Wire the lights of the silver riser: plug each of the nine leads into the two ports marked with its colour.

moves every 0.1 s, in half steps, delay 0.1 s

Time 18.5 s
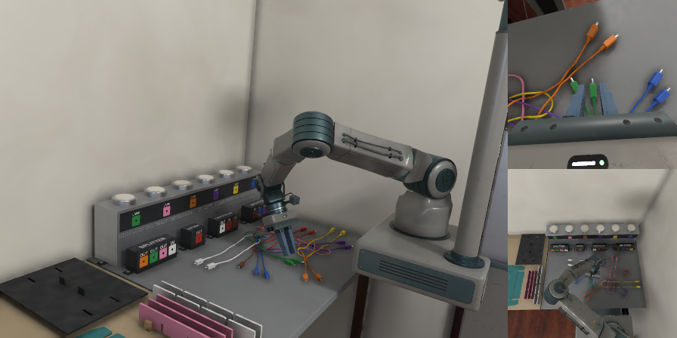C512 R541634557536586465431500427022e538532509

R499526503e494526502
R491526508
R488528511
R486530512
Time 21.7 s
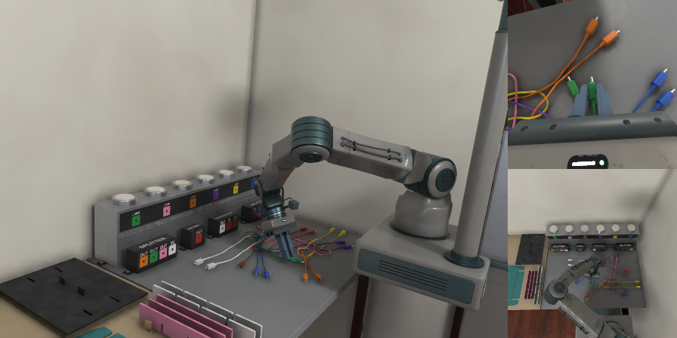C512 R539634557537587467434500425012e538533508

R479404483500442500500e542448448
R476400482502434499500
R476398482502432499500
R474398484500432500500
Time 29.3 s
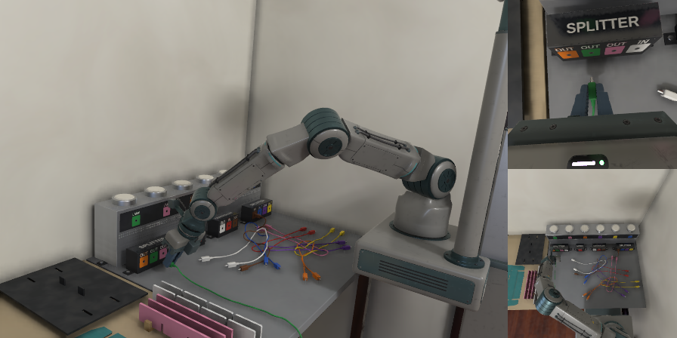C512 R449634528458587527554500584012e543529499

R465498524
R473498518
R478500515
R482500512
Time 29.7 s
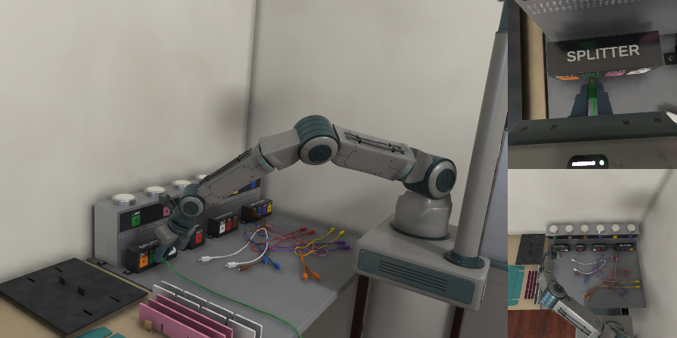C512 R442633534458587528555500583012e539534504

R483496511
R485496510
R485496510
hold
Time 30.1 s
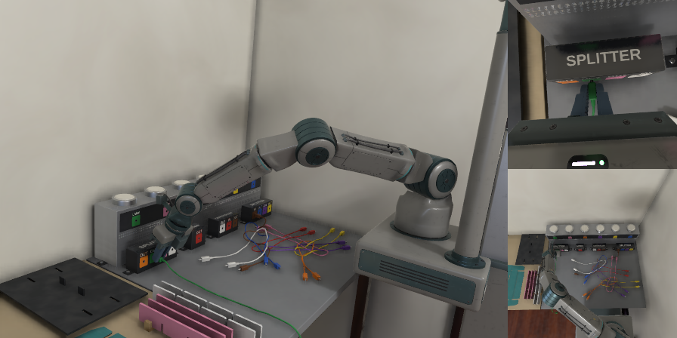C512 R441634534460587527555500583012e538536506

hold
R483496511
R483496514
hold
R483496514
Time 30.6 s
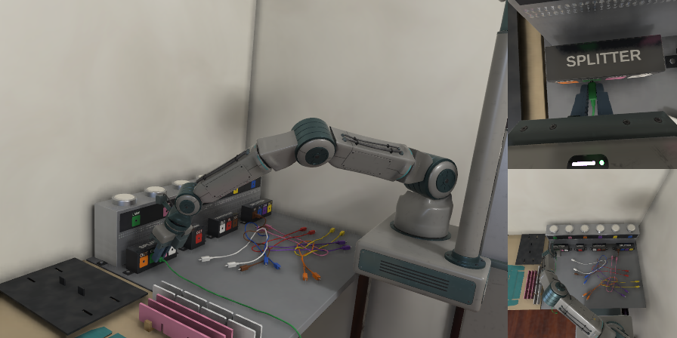C512 R441634535460588527555500583012e538536506

hold
hold
R486496512
hold
R485496513
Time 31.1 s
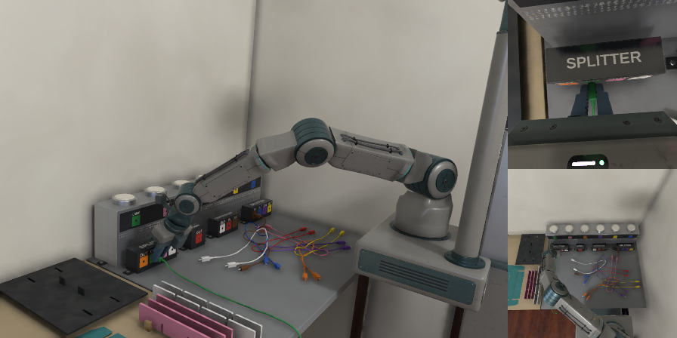C512 R440634535460587527555500583012e538536507

R483496514
hold
hold
R493496504
R502496499
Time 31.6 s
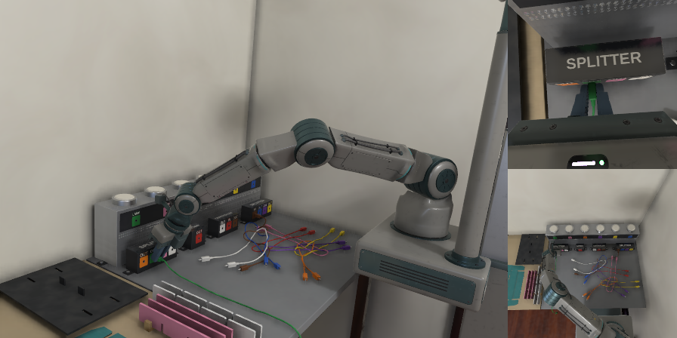C512 R440634535460588527555500583012e538536507

R503496498
R503496501501500502518
R504496502
R503498498
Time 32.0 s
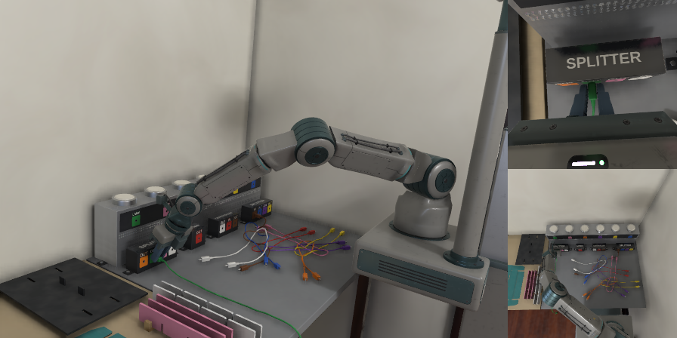C512 R440634535458586527555500583029e538535506

hold
R501498497
R503490498
R510480493
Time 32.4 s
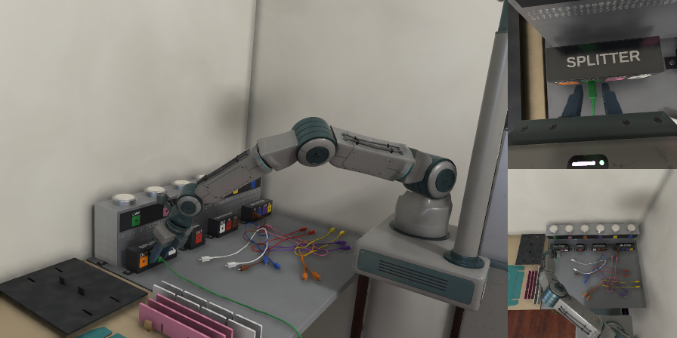C512 R441633535458586528555500583030e539535505

R523464484500500500497
R542454476499500498500
R564452462497500495493
R582458447496500493493
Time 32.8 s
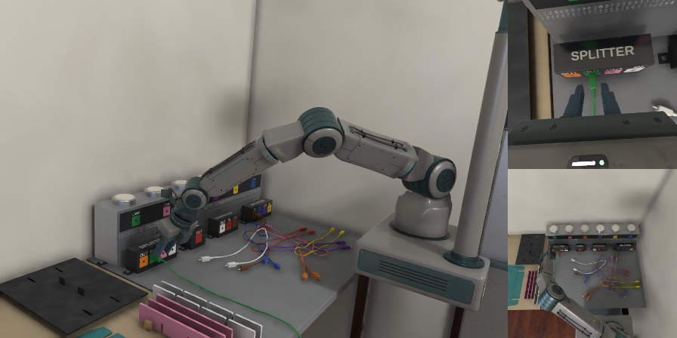C512 R446627531458587527555500583027e543527502

R592462436496500491500e560430452
R595468433495500489500e563436455
R599476433494500487500
R599484433492500488500
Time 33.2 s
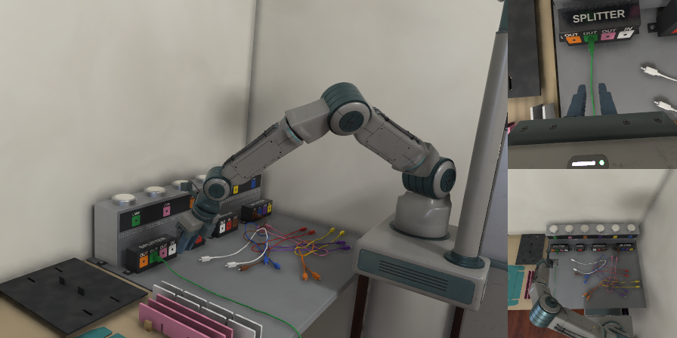C512 R464619519463590524555500584020e554512493

R601490432493500490500
R601496432495500489500
R601502432495500489500
R600506430493500490500
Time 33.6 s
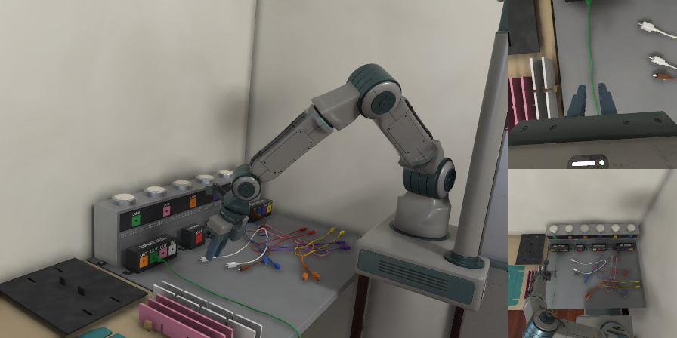C512 R485616504469593520554500584020e567501487

R600510430493500490500
R599516433495500489500
R596524435495500489500
R591532438493500490500
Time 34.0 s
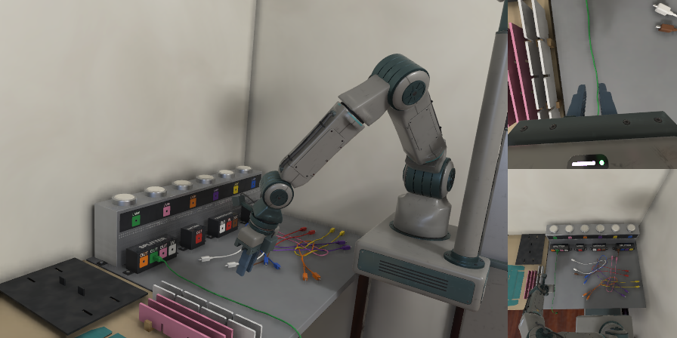C512 R506618490476596516555500584020e579496481

R581536445494500492500
R568536454496500493500
R549530465497500495500
R530520480497500495500
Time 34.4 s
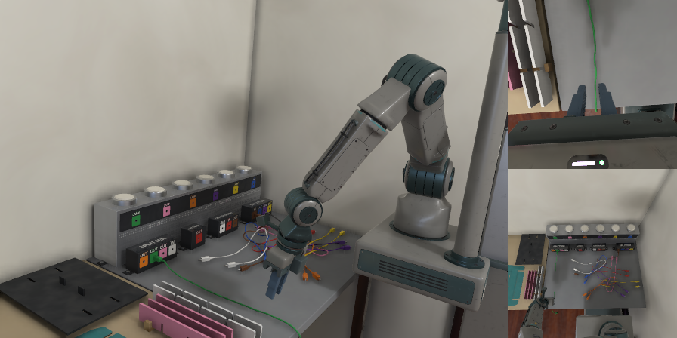C512 R523625478481597512554500584020e585496476

R514510493
hold
hold
hold
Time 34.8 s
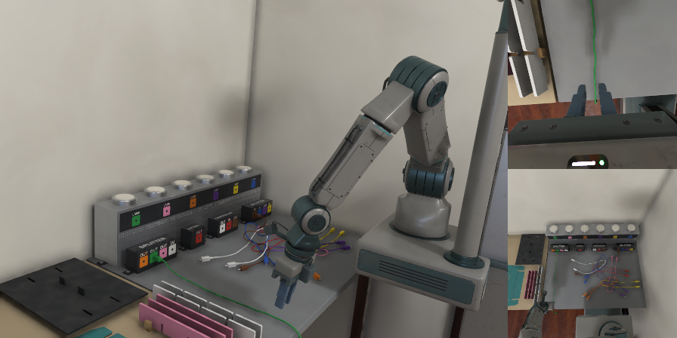C512 R527628475483598511554500584020e585497476

R500512500
R502526503
R502542506
R503548508500502500500
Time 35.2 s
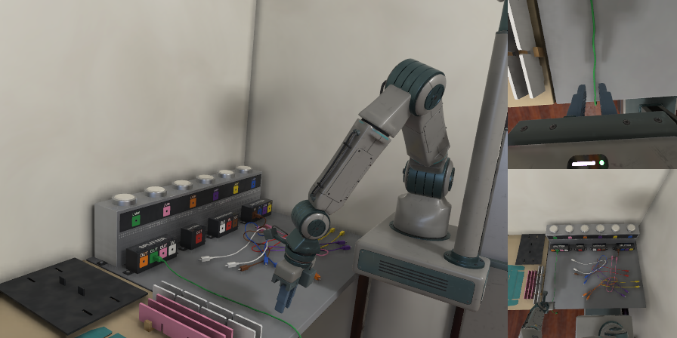C512 R527632476483598511554500584020e584498475

R502544506
R501534502
R501522502
R500512500500500500480
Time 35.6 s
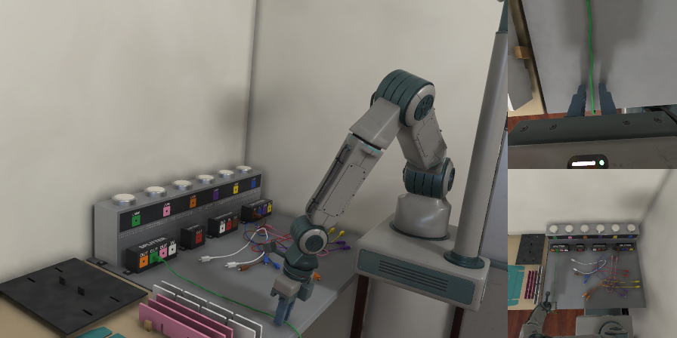C512 R528640477484598511555500583020e579504473

R500506500
hold
hold
R499500498
R499494498
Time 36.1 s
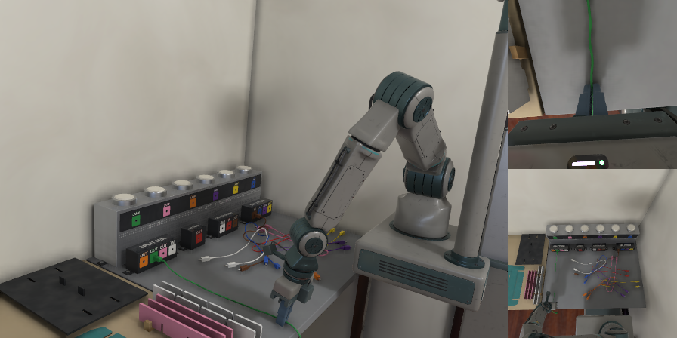C512 R528641477484598511555500583002e578505473

R497482499
R492458506
R486436512
R480418516e533452521
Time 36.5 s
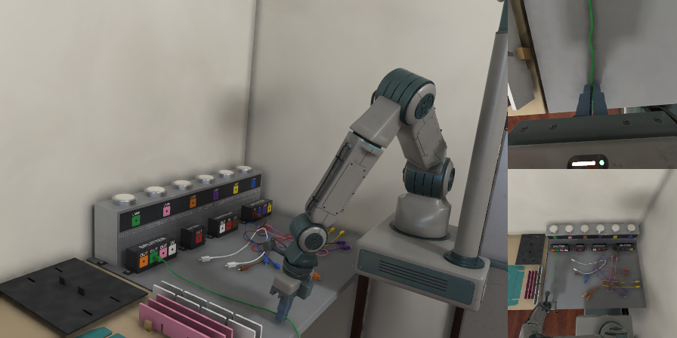C512 R527637477484598511555500583002e579502474

R475410517
R473406518500498500500
R472406519
R471410522500496500500
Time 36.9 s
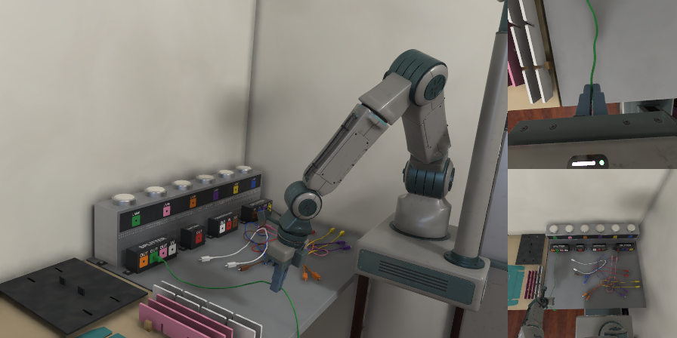C512 R522619480483598511555500584002e586492480

R472416523500492500500
R468430534501478502500
R463448545501462502500
R459464554500448500500
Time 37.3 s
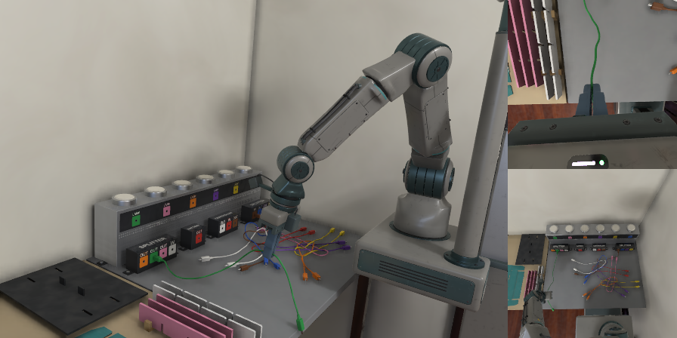C512 R516601485482598509548500588002e590483489

R458474560500440500500
R458476562500436500500
R458478562500436500500
R462484557501434502500
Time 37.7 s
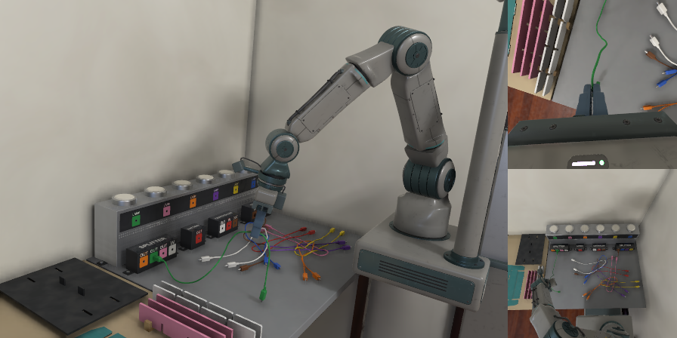C512 R507595498480598502508500600002e583478505

R467492551501434502500
R479508536500434500500
R489524522498436501500
R500540507498438501500e466514535
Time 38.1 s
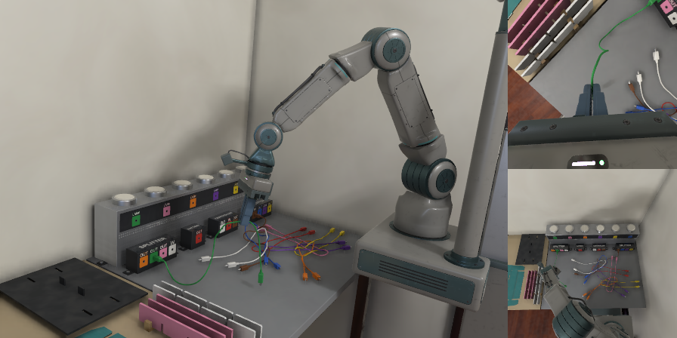C512 R500593508482598493462500592002e577477520

R508548497501444502500e465520524
R518558483501456502500e465522512
R524568472500468500500e465526502
R529574461500478500500e464530490
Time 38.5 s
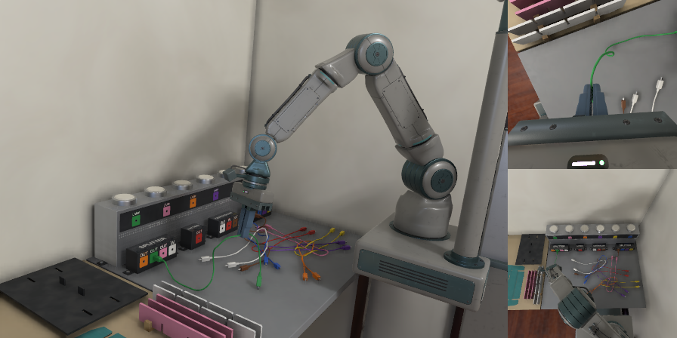C512 R502603508486598486429500570002e569481525

R531576457500486500500
R531572457500492500500
R530570463500496500500
R529566464
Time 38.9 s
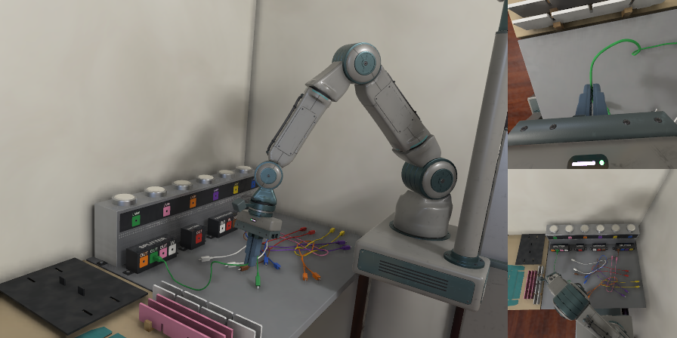C512 R508619499488598484421500561002e562488522

R527564465
R525560469
R523556473
R517542479
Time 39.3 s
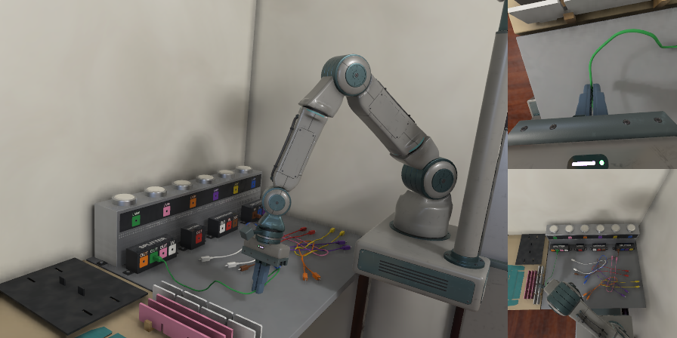C512 R513633492488598484420500560002e556496518

R513526487500500500528
R506512494
hold
hold
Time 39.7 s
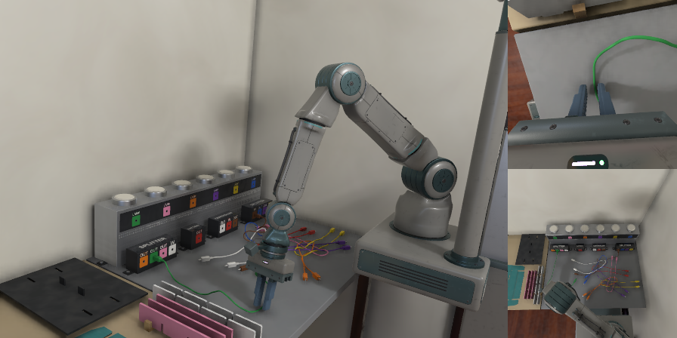C512 R516639488488598484420500560030e553500515

hold
hold
R503490505
R507476510
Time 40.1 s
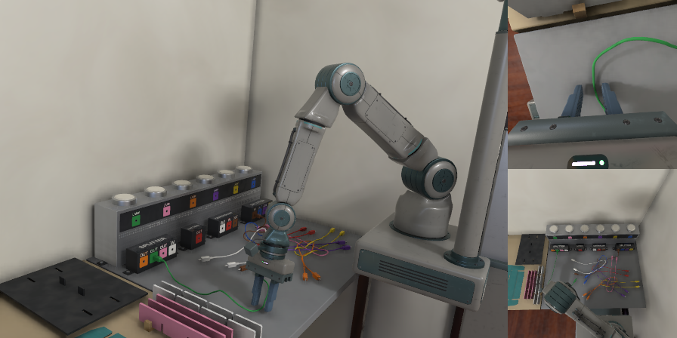C512 R516639488488598484420500560030e553500515

R510460518498508501500
R510448525498520501500
R506446534496538505500
R504450538494552506500
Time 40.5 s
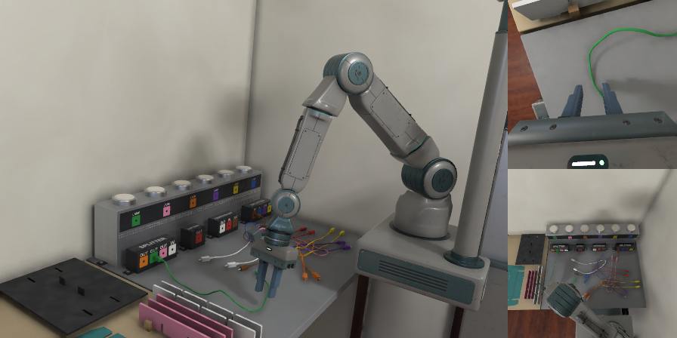C512 R518630493486598484427500568030e557493518

R500460543494562506500
R498470543496564508500
R498480540497566509500
R499488542497566509500
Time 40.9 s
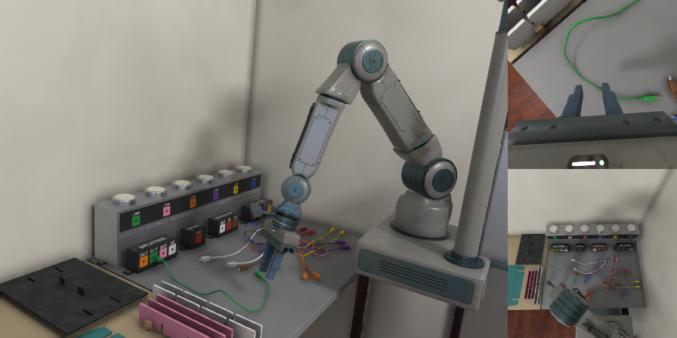C512 R518622501474596490463500593030e565485519

R498494543498566511500
R498498543500566510500
R499500542501566509500
R499500542502566511500e516510441
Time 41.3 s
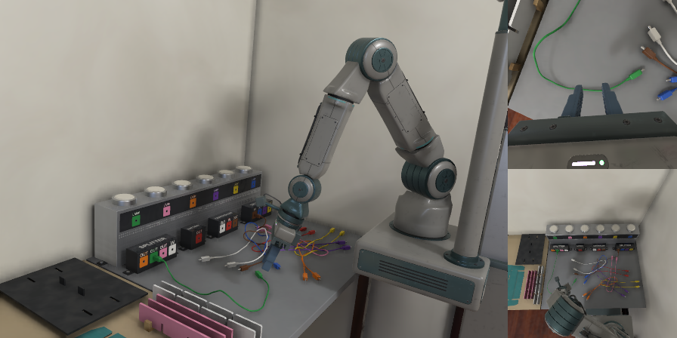C512 R517621510465594504511500599030e569484514

R500504539504562509500e517518428
R501508540504558507500e525534398
R500510532504550507500e542556358
R497508521504540507500e553578346
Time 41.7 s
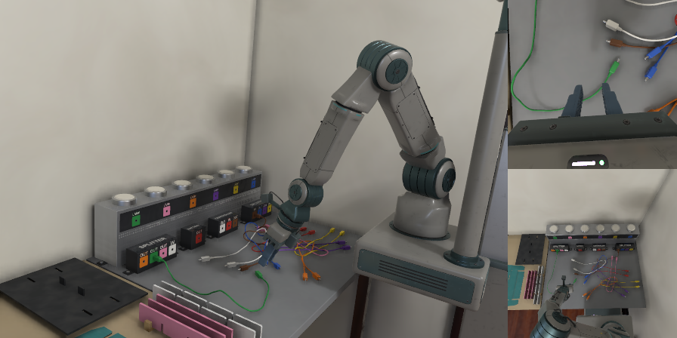C512 R517622519465591522553500585030e573488498

R498506518503534505500e550586363
R500506522503532505500e539584394
R499510527505538504500
R498516533508550504500
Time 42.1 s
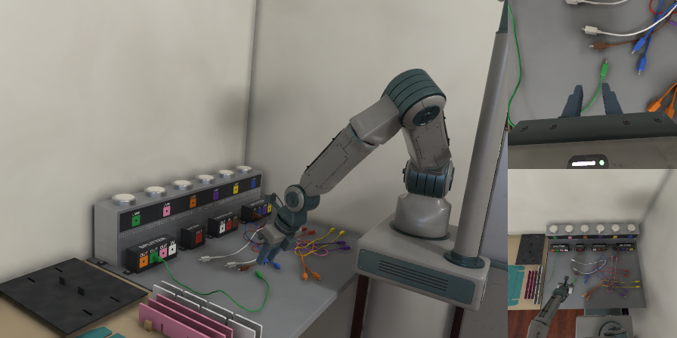C512 R517624523469589533573500568030e583504471

R499516530508548504500
R501514523505536504500
R501508516501520502500
hold
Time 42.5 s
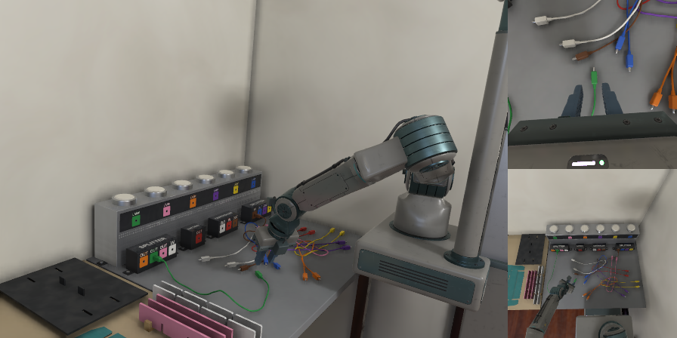C512 R517626529478587545590500544030e586525457

hold
R501502502
R498512508500502500500
R495524513e481520503
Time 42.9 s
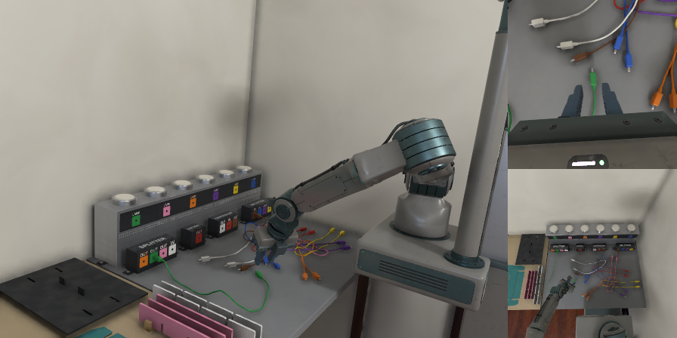C512 R517627529479587545591500543030e585526456

R492538520
R492548524500502500500
R492546520
R495540511
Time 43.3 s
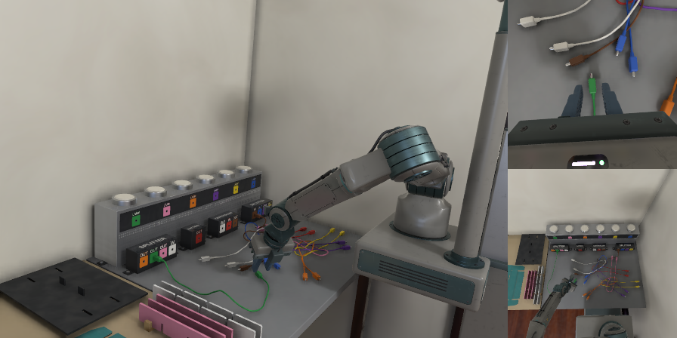C512 R515635534480587546591500541030e579531458

R499526503
R499512503
R500504500
R500504500500500500470
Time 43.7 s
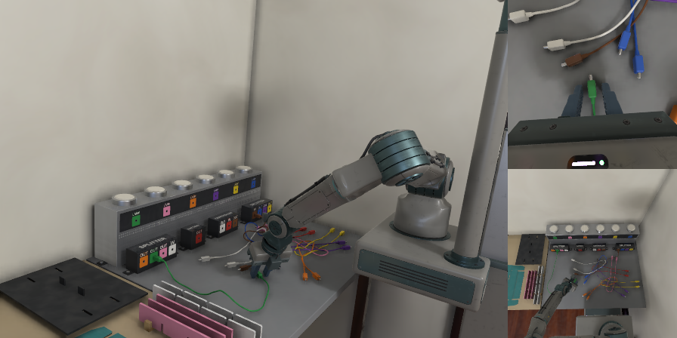C512 R515640535480587546591500541030e575533460

hold
hold
hold
R497498499
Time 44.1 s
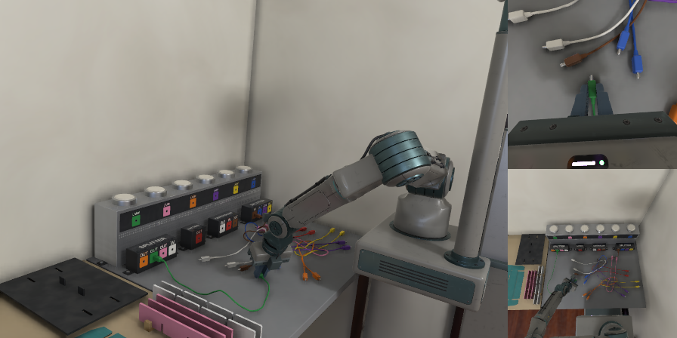C512 R515640535480587546591499541012e576534460

R497490499
R493470500498498501500
R486446500500494500500e514472500
R469428501500490500500e514468503
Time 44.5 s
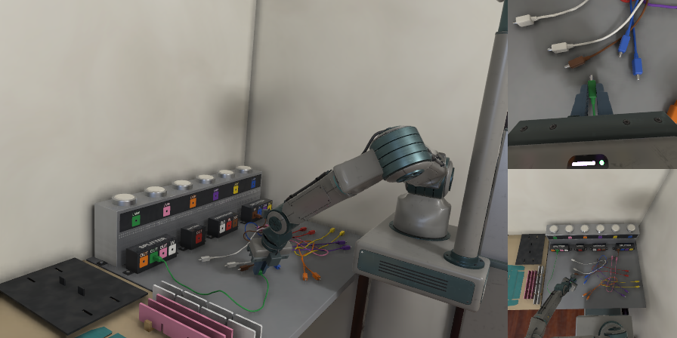C512 R514636535479587545591500542012e576531460

R450418500501488502500
R429420502500482500500
R415430502500478500500
R404444505500476500500
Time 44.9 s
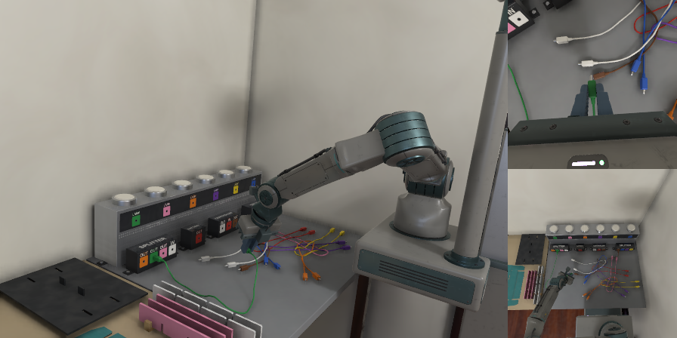C512 R502619535474587543586500552012e577524462

R395460501501474502500e456494535
R389474500501474502500e446508539
R387488497501474502500e443514544
R386496492498474501500e440520548
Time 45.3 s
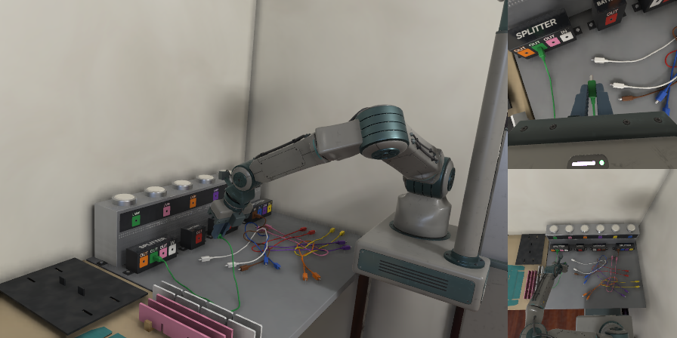C512 R480612535467587538575499566012e568522470

R386500485498472501500
R389500486498474501500
R393498492499478503500
R403496503499484503500
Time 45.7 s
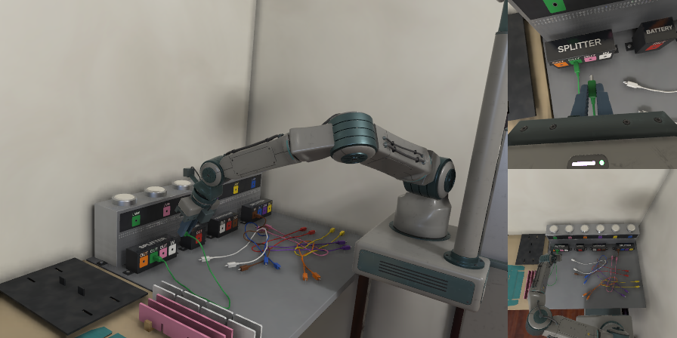C512 R456612533461587531562500579012e556528480

R414492512500490500500
R434492516500494500500
R454494514498496501500
R474496508
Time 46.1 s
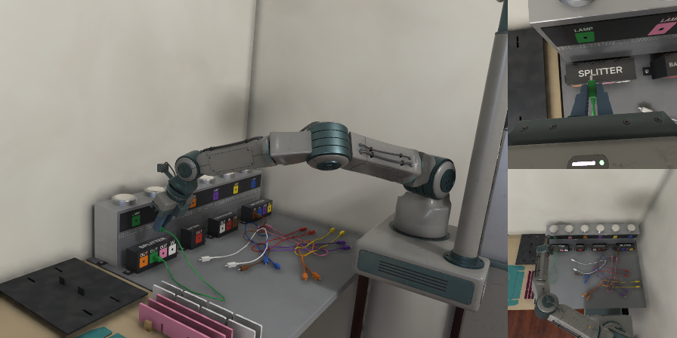C512 R440611535459587528556499583012e545535491

R489498502
hold
hold
hold
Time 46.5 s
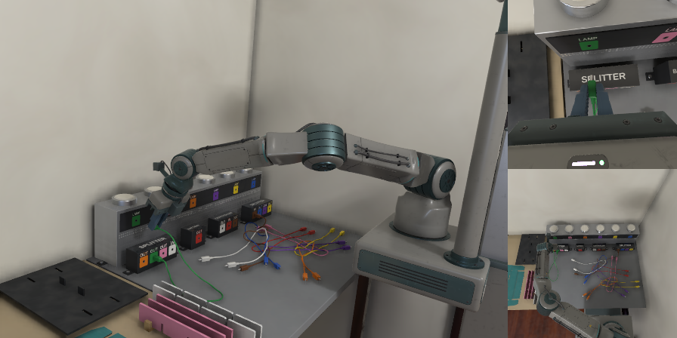C512 R438610536458587528556500583012e543536495

hold
R490500507501500502500e493512504
R477500516e485524517
R463500527501500502500
R456498532501500502500
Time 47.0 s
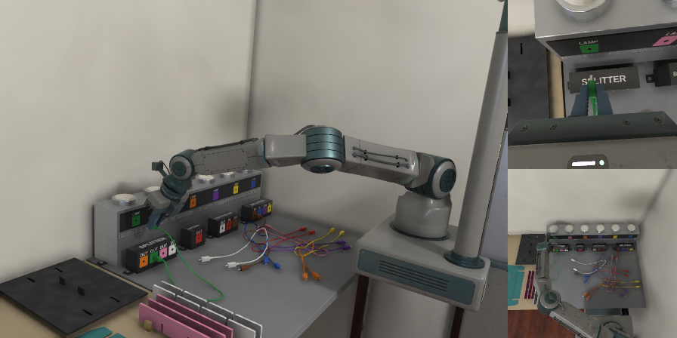C512 R435610537458586528556500583012e542539496

R461496529
R470498520
R475498517
R478500515
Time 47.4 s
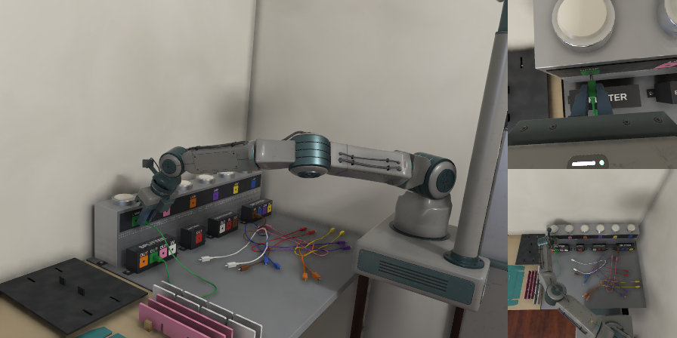C512 R427610543458586529556500583012e537544506

R481498515
R486498512
R488498511
hold
